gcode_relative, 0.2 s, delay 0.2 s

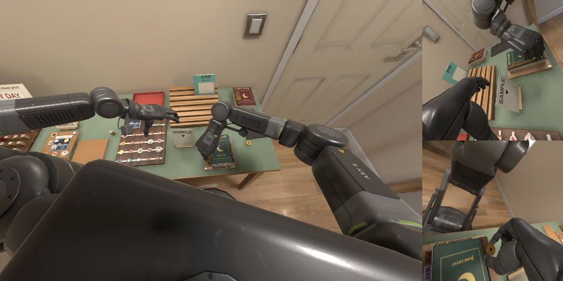R 280 98 77, 0 -1 -100, -94 34 0, 11, tips 16 28 124, 15 65 126, 7 44 64, -10 42 57, -22 41 51. L 307 316 162, 0 0 -100, -73 68 0, 96, tips 15 23 117, 21 -117 118, 4 -118 119, -13 -118 115, -28 -115 94. Base. Head 17 62. Camera 52 24 668, 45 13 -88, 29 -96 0

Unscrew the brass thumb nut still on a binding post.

T1 G91 G1 X-0.3 Y0.5 Z0.4 A0.2 B-0.2 C-21.6 S21.9
T1 M100 (thumb) 0.0 -3.4 0.0
T1 M100 (index) 0.0 6.1 -0.9
T1 M100 (middle) 0.0 0.0 5.4
T1 M100 (ring) 0.1 -1.0 4.7
T1 M100 (little) 0.1 -2.0 3.6
